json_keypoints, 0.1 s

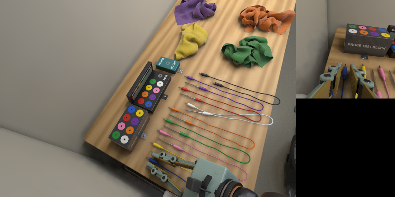R 910 518 31, 81 -3 -59, -3 -100 0, 22. Base. Camera 825 555 615, 34 -36 -87, -87 -47 -14
{"arm": {"points": [813.7, 521.3, 102.0, 911.0, 538.8, 30.9, 909.7, 497.3, 31.0]}, "base": [0.0, 0.0, 0.000]}

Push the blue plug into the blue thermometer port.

{"arm": {"points": [813.5, 521.3, 98.2, 910.9, 538.9, 27.3, 909.6, 497.4, 27.4]}, "base": [0.0, -0.1, 0.000]}
